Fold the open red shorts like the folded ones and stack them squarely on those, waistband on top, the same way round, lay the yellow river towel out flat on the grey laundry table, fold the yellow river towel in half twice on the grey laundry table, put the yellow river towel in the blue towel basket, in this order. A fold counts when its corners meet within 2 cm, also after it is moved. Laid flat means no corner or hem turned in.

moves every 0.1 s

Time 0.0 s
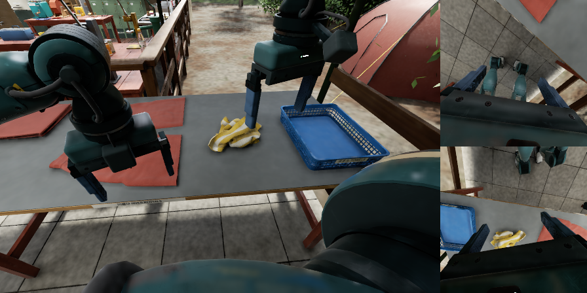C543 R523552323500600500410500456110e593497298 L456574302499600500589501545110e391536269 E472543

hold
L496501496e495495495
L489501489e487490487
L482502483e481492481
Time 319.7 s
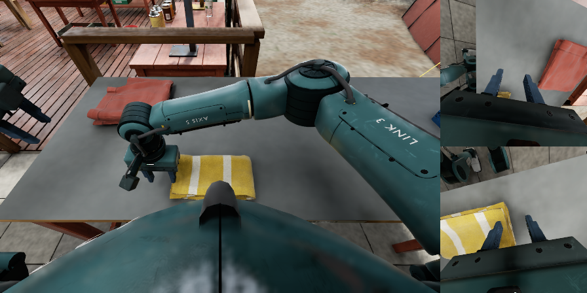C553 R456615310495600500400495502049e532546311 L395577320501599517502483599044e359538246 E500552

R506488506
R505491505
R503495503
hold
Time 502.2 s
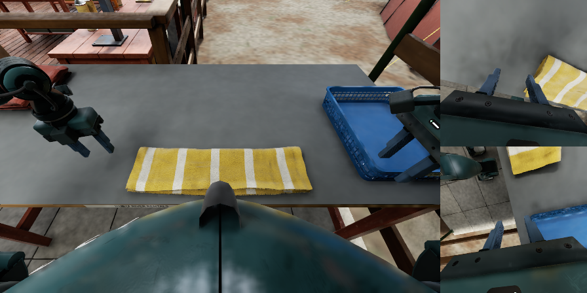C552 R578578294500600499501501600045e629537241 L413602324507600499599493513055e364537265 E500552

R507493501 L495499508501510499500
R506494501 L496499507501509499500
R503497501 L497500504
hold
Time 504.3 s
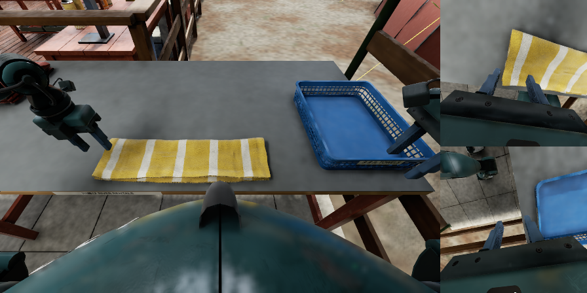C552 R581576295500600500501500600045e629537240 L411602327509600499600491498055e364537266 E500552

hold
L500503499
L500507499
L501511498
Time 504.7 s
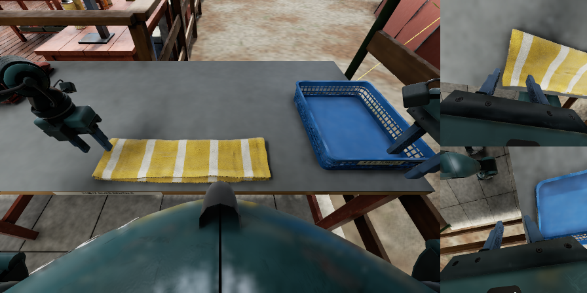C552 R581576295500600500501500600045e629537240 L411603327509600499600491498055e364538266 E500552

L501512498
L501514498
L501514497
L501514497
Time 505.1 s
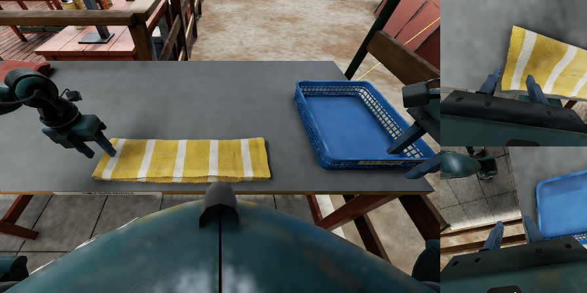C552 R581576295500600500501500600045e629537240 L411609326509600499600491498055e364539266 E500552

L500513498
L500511498
L501508499501500500500
L501505499
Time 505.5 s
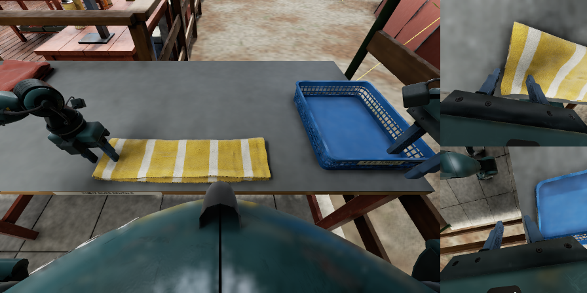C552 R581576295500600500501500600045e629537240 L411613325509600500600491498055e364540266 E500552

hold
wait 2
L500500500
L500502500
L500503500
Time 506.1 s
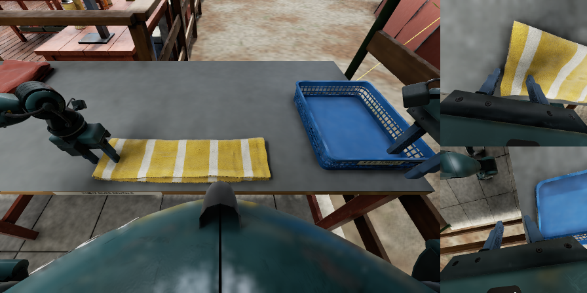C552 R581576295500600500501500600045e629537240 L411614325509600500600491498055e364540266 E500552

L500504500
L500504500
L500504500
L500503500
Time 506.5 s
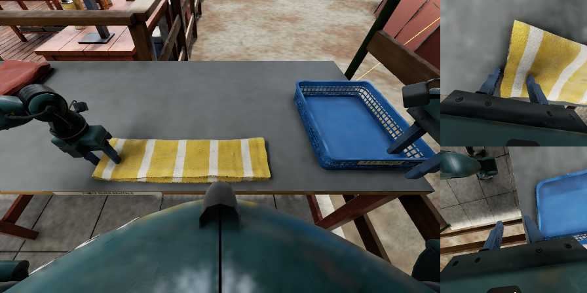C552 R581576295500600500501500600045e629537240 L412616325509600500600491498055e364541266 E500552

L501503500
L501504500
L500504500
L500503500
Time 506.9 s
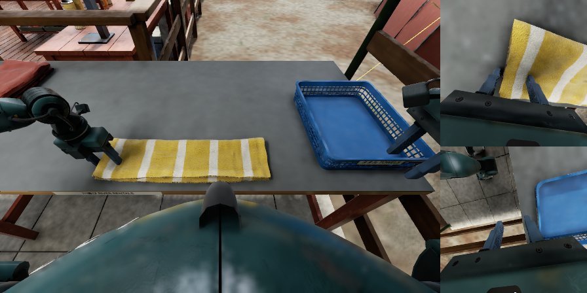C552 R581576295500600500501500600045e629537240 L412617325509600500600491498055e365541267 E500552

L500503500
L500504500
L500500500
hold
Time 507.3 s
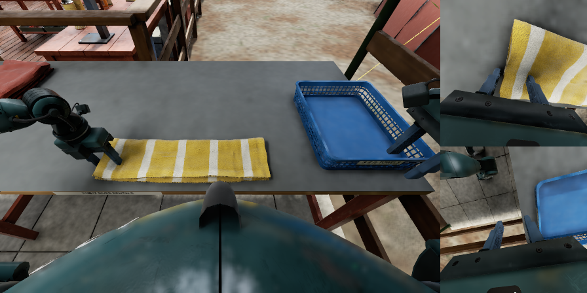C552 R581576295500600500501500600045e629537240 L412617325509600500600491498055e365541267 E500552

hold
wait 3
L500501500500500500491
hold
L502501500500500499500
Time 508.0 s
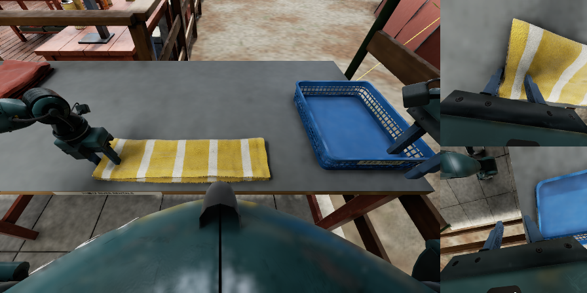C552 R581576295500600500501500600045e629537240 L412617325509600500600491498046e364541267 E500552

L503501500500500498497
L503502500500500498490
L503502500
L501502500499500499509
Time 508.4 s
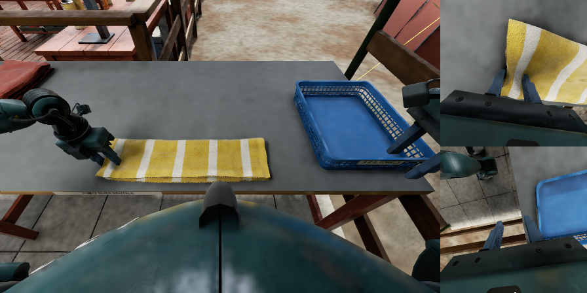C552 R581576295500600500501500600045e629537240 L413618325512599500599488498036e364541267 E500552

hold
L500502500500500500500
hold
hold
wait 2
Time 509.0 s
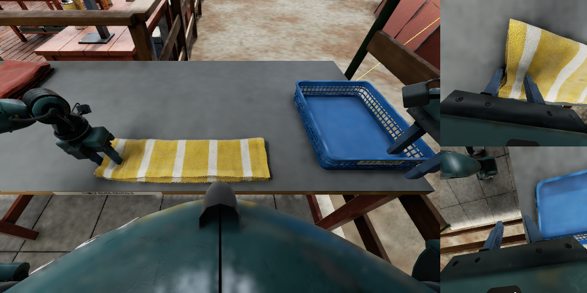C552 R581576295500600500501500600045e629537240 L413617325512599500599488498045e364541267 E500552

L499503500500500500490
L501503500
L503503500500500498500
L504502500
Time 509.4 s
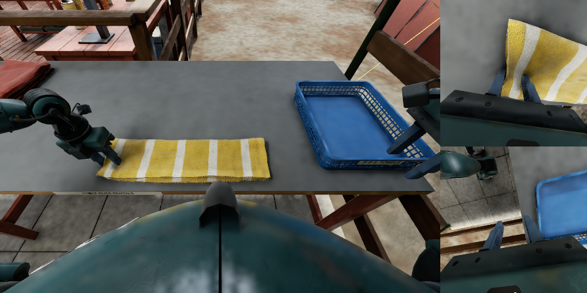C552 R581576295500600500501500600045e629537240 L413618325513599500599487498036e364542267 E500552

L504503500500500498500
hold
hold
hold
L503503499500500499490
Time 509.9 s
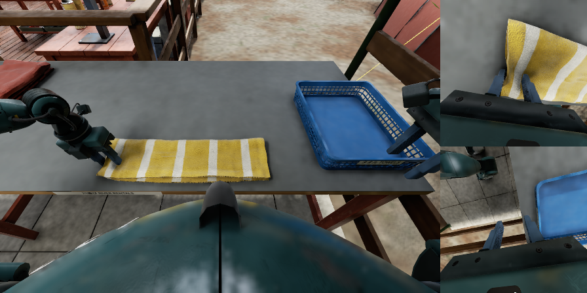C552 R581576295500600500501500600045e629537240 L414618325514599500599486498036e364542267 E500552

L504503500500500498500
L504502500500500497500
L502502500
L502503499500500498500
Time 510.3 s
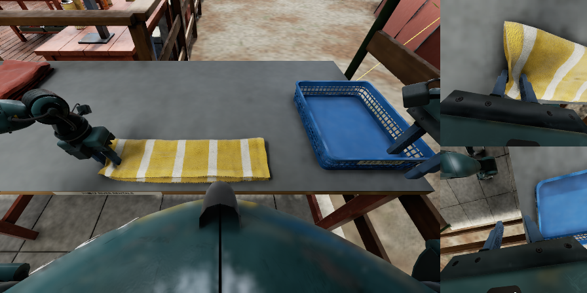C552 R581576295500600500501500600045e629537240 L415618325516599500599484499026e364542266 E500552

hold
hold
hold
L502503500499500500495
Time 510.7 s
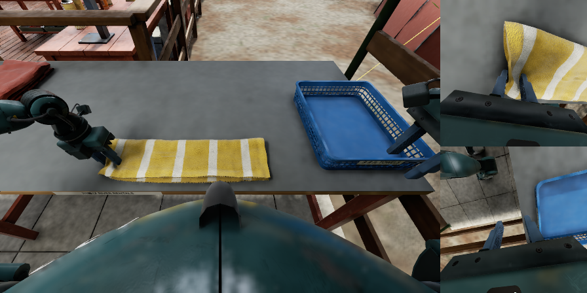C552 R581576295500600500501500600045e629537240 L415618325517599500599483498026e364542266 E500552

hold
L501503499500500500495
L500502499
L499503499500500500495
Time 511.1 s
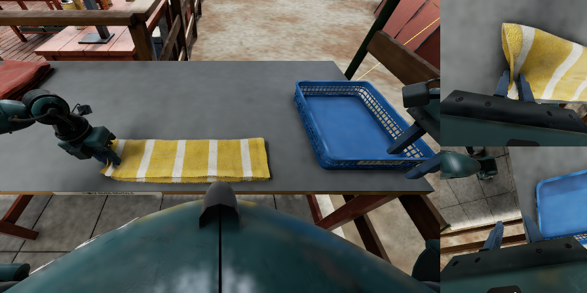C552 R581576295500600500501500600045e629537240 L415618325517598500598483498016e364542266 E500552

hold
L499503500499500500495
hold
L499503499500500500495
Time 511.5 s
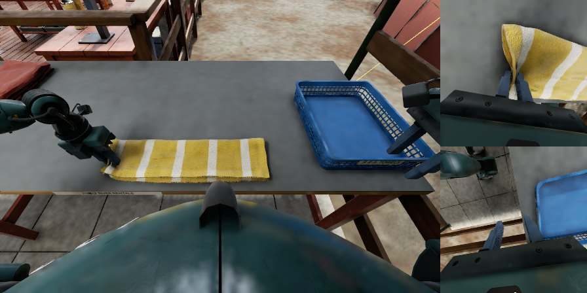C552 R581576295500600500501500600045e629537240 L415617325518598500598482498013e364542266 E500552

hold
hold
hold
L500503499499500501496
hold
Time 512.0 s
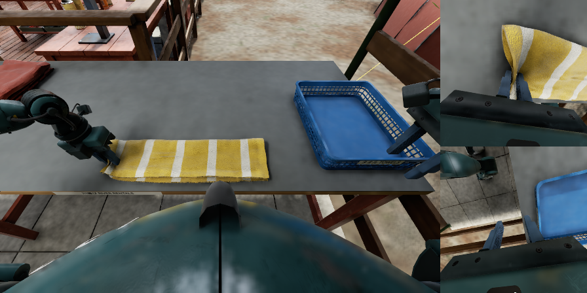C552 R581576295500600500501500600045e629537240 L415617325518598500598482498013e364542266 E500552

L500503499500500501504
L499503499500500500500
hold
hold
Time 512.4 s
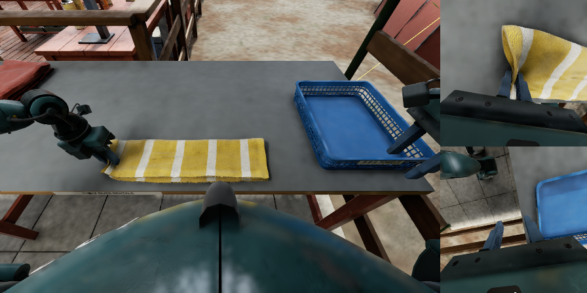C552 R581576295500600500501500600045e629537240 L415617325518598500598482498012e364542266 E500552

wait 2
L500497500
L500494500499500502500
L501491499499500503504
L501488499
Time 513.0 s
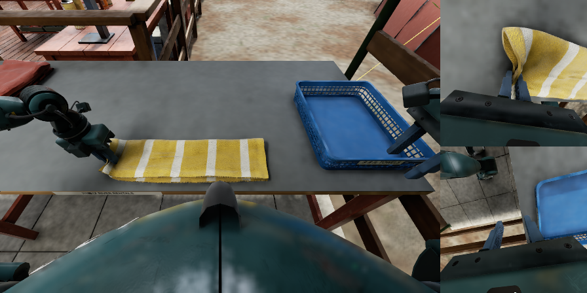C552 R581576295500600500501500600045e629537240 L416615325516599499599484499008e364541266 E500552

L502485500500500502504
L503484500500500502500
L504483500500501503500
L505482500500500503500
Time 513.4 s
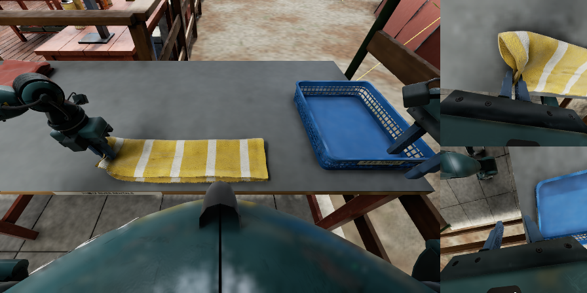C552 R581575295500600500501500600045e629537240 L417608325512599500599488498008e365540267 E500552

L507481500499500503500
L508481500499500502500
L509481500500500502500
L509482500500500503500
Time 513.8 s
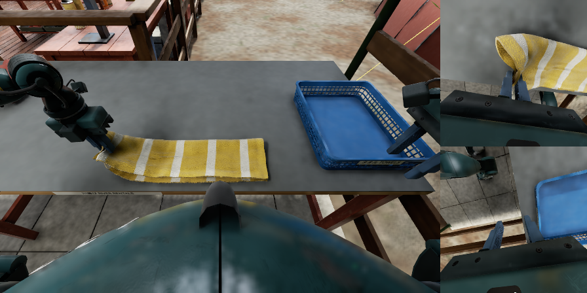C552 R581575295500600500501500600045e629537240 L420600325509600499600491499008e366538269 E500552

L510483500500500503500
L511484500500500502500
L511486500500500502500
L510487500500500502500
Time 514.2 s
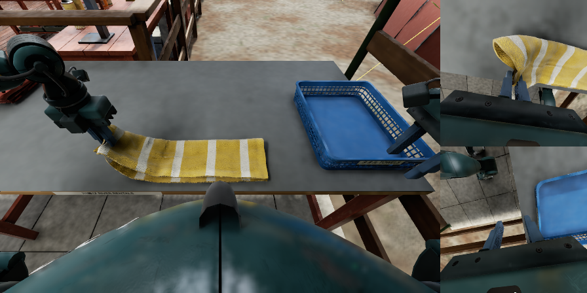C552 R581575295500600500501500600045e629537240 L424593325505600499600495499008e367536273 E500552

L510488500500500502500
L510489500500500502500
L509491500500501502500e505491508
L507493499e504493506
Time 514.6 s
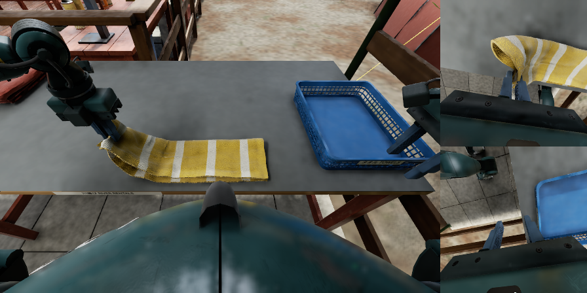C552 R581575295500600500501500600045e629537240 L428588325503600500600497498008e370533277 E500552

L504496499
hold
hold
hold
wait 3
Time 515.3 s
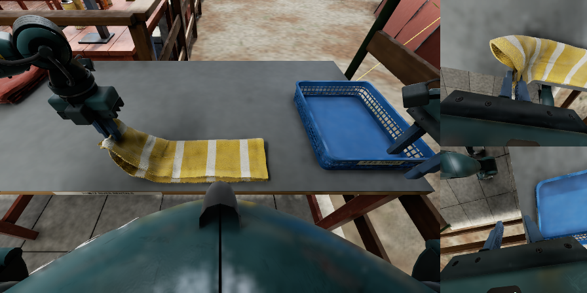C552 R581576295500600500501500600045e629537240 L430588324503600499600497498008e370533277 E500552

L504496501500500501490
L508492501500499502500
L510489500
L511489500500500502500
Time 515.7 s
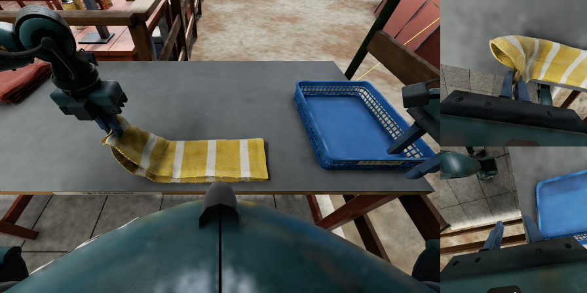C552 R581576295500600500501500600045e629537240 L433584325501600500600499499007e372531280 E500552

L512490500
L514490500500500502500
L515489500500500503500
L516489500
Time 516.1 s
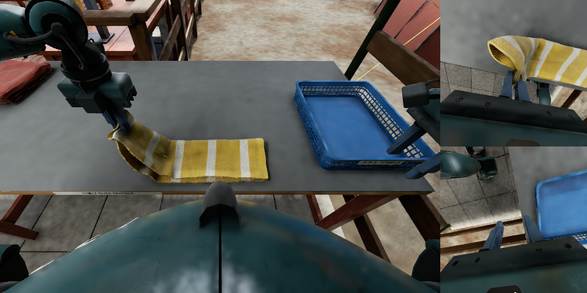C552 R581576295500600500501500600045e629537240 L438580325498600500600502499007e376529285 E500552

L518490500500500502500
L519490499500500503500
L520490499500500503500
L522491500500500503500
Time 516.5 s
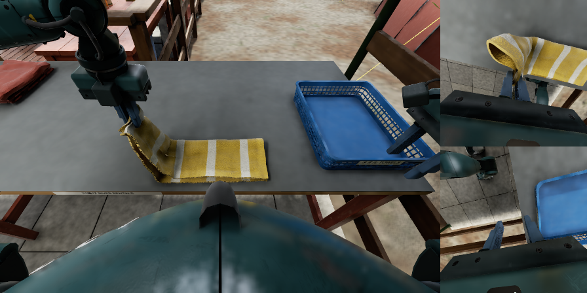C552 R581576295500600500501500600045e629537240 L447576324494600500600506499007e382526291 E500552

L523492500500500503500e521488517
L525492500500500503500
L525493500500500503500
L526494499500500503500
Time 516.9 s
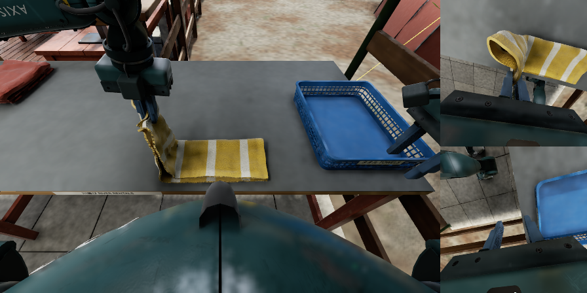C552 R581576295500600500501500600045e629537240 L458572324490599500599510499007e391521298 E500552

L527496500500500503500
L528498500500500503500
L528499500500500503500
L528500499500500503500
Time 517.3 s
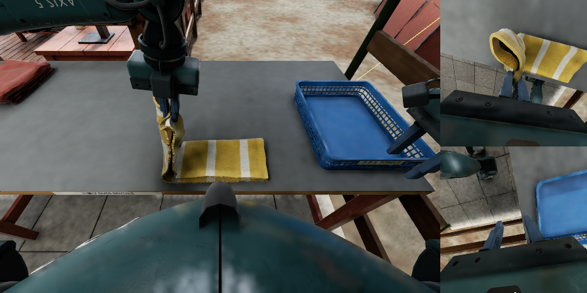C552 R581576295500600500501500600045e629537240 L470571324485599500599515499007e403519305 E500552

L529501500500500503500
L529502500500500504500
L529504500500500504500e534495510
L528507499500500503500e533497508
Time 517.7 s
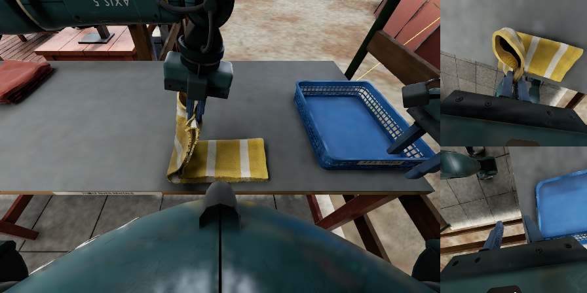C552 R581576295500600500501500600045e629537240 L482573324480598500598520499007e417517310 E500552

L528509500500500503500
L527510500500500503500
L526511500500500504500
L525514500500500504500
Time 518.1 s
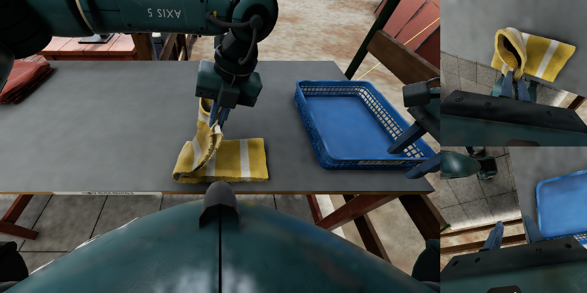C552 R581575295500600500501500600045e629537240 L492576324476597500597524499007e431518312 E500552

L523515500500501504500
L521516499500501503500
L520517499500500503500
L519518500500500503500
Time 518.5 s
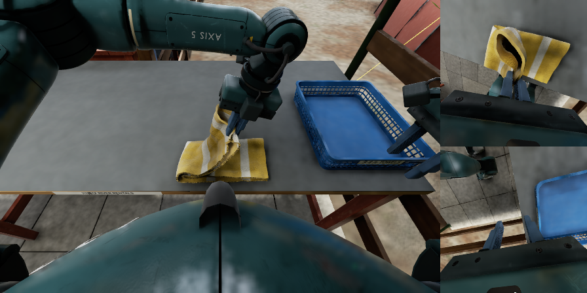C552 R581575295500600500501500600045e629537240 L502584323470596500596530499007e444522313 E500552

L517519500500500503500
L514520500500500503500
L512519500501500503500
L511519500501500503500
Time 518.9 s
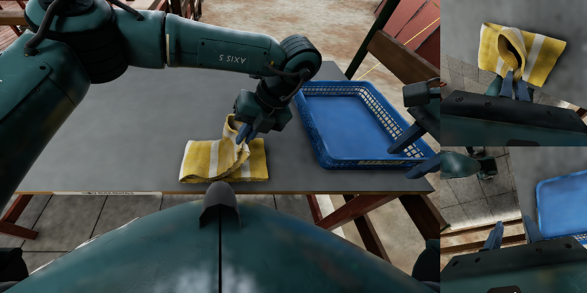C552 R581575295500600500501500600045e629537240 L508591323467594500594533499007e453527313 E500552

L509519500500500503500
L507519500500500503500
L505518500500500503500
L504517500500500503500
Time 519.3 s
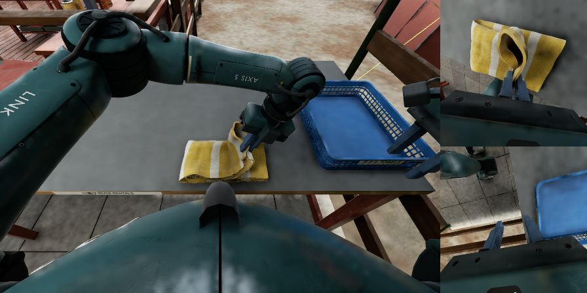C552 R581575295500600500501500600045e629537240 L511599323463593500593537499007e459531312 E500552

L503516500
L503516500500500502500
L502514500500500502500
L501512500500500502500
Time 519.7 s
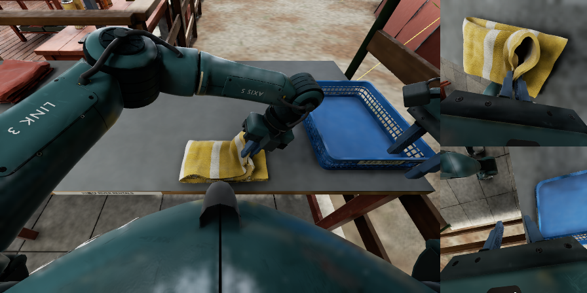C552 R581575295500600500501500600045e629537240 L512606323460592500592540499007e463536311 E500552

L500507500
L499503500
hold
hold
hold
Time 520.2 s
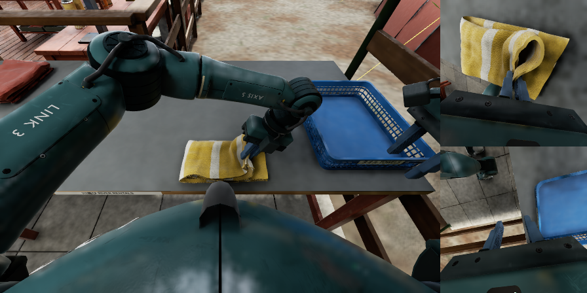C552 R581575295500600500501500600045e629537240 L512608323459591500591541499007e463537311 E500552

L497496500
L493491500500500500500
L491488500500500499500
L490488500
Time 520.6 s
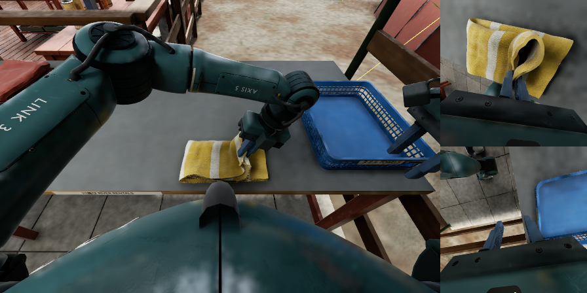C552 R581575295500600500501500600045e629537240 L509604323461592500592539499007e460535312 E500552

L488487500500500499500
L487486500
L486484500500500499500
L485484500500500499500
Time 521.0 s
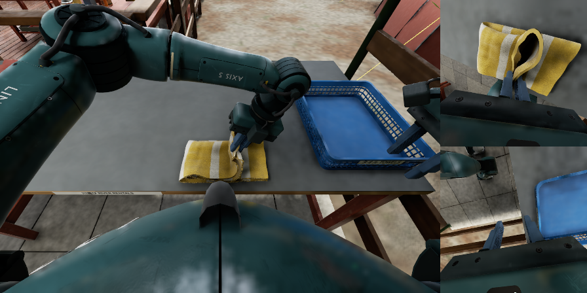C552 R581575295500600500501500600045e629537240 L504598323462593501593538499007e453530313 E500552

L483483500500500499500
L482483500500500499500
L482482500500500499500
L481483500500500499500
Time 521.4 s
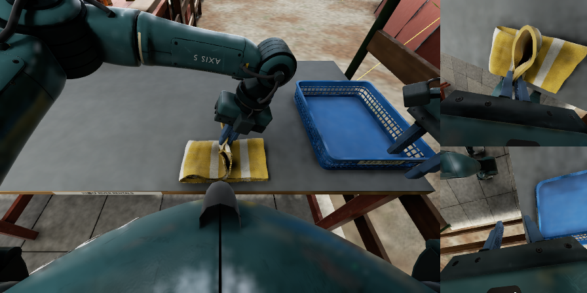C552 R581575295500600500501500600045e629537240 L496591323464593501593536499007e444525314 E500552

L480482500500500498500e475485498
L480482500500500497500
L480481500500500497500
L479482500500500496500
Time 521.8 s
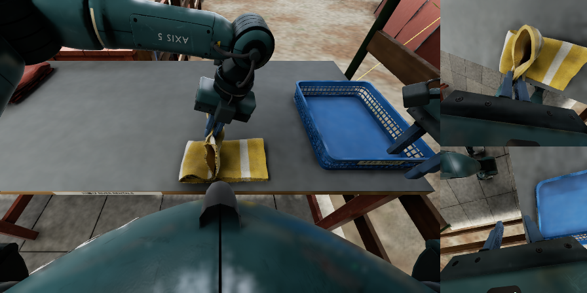C552 R581576295500600500501500600045e629537240 L487583324468595501595532499007e433520313 E500552

L478482500500500496500
L479482501499500496500
L479483501499500496500
L479486500500500496500
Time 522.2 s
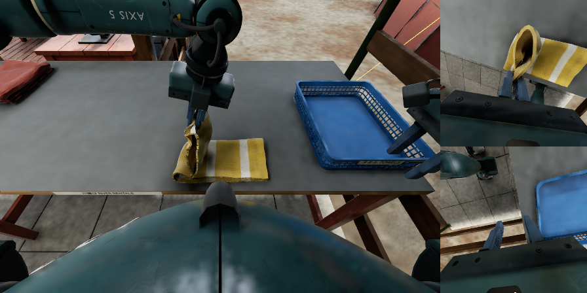C552 R581576295500600500501500600045e629537240 L478576324474597500597526498007e420517311 E500552

L480488500500500497500
L481491500500500497500
L482493500500500496500
L482495500500500496500
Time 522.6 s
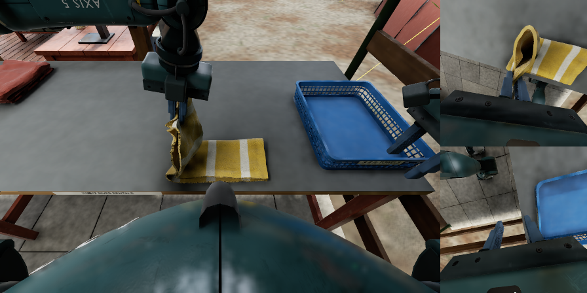C552 R581576295500600500501500600045e629537240 L470572324480598501598520498007e410516307 E500552

L482496500500500496500
L484498500500500496500
L485498500500500496500
L488499500500500497500e484500491
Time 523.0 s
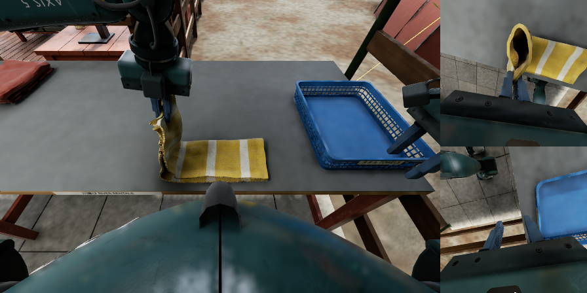C552 R581575295500600500501500600045e629537240 L463571324485599501599515498007e401518303 E500552

L493499500
hold
hold
hold
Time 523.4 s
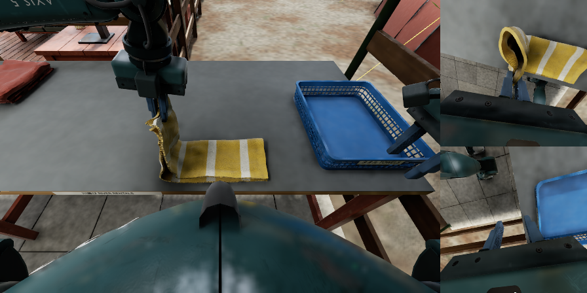C552 R581576295500600500501500600045e629537240 L462571324485599500599515498007e398517302 E500552

hold
hold
hold
hold
